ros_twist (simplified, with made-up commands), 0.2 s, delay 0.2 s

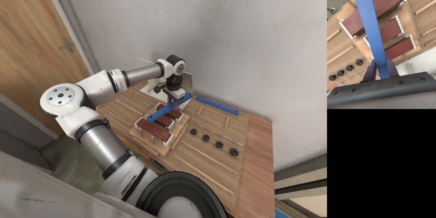R 665 117 175, 1 0 -100, 54 84 0, 28. Base. Camera 246 26 590, 66 22 -72, 32 -95 0

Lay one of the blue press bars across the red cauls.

twist: {linear: {x: -0.036, y: 0.131, z: -0.041}, angular: {x: 0.03, y: 0.00, z: 0.52}}
gripper: {position: 0.019}
cmd_vel: {linear: {x: 0.000, y: 0.000}, angular: {z: 0.00}}
